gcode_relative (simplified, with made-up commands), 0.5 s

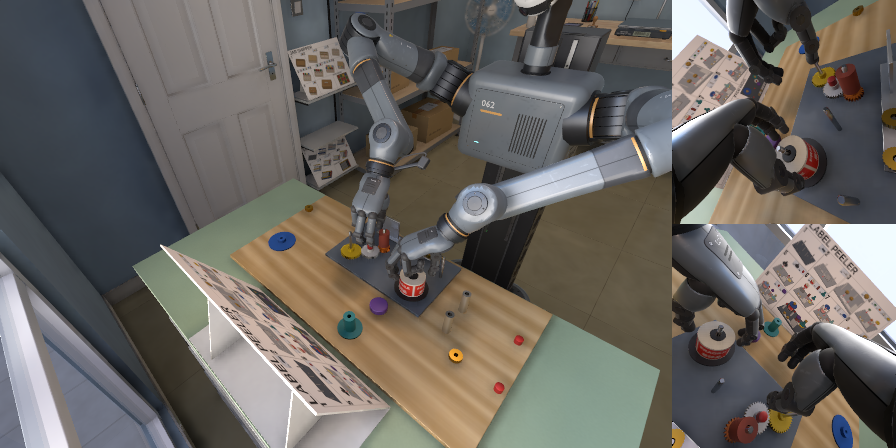R 567 -96 135, 0 0 -100, 97 23 0, 46, tips 16 15 123, 26 78 125, 6 78 125, -13 40 66. L 570 23 88, 3 1 -100, -68 73 -1, 63, tips 17 -7 124, 27 -86 124, 6 -86 125, -13 -41 61. Base. Camera 1032 287 662, -52 -57 -64, -70 71 -6

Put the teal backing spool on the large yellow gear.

T1 G91 G1 X36.0 Y17.1 Z-10.3 A0.0 B0.0 C0.0 S31.9
T1 M100 (thumb) 0.1 4.1 0.0
T1 M100 (index) -0.5 -2.8 0.0
T1 M100 (middle) 0.0 -2.9 0.0
T1 M100 (ring) 0.3 0.1 1.1
T2 G91 G1 X10.5 Y36.2 Z35.1 A0.0 B0.5 C0.0 S35.8
T2 M100 (thumb) 0.2 -13.9 0.0
T2 M100 (index) -0.9 15.8 0.1
T2 M100 (middle) 0.0 15.2 0.0
T2 M100 (ring) 0.2 1.1 5.0
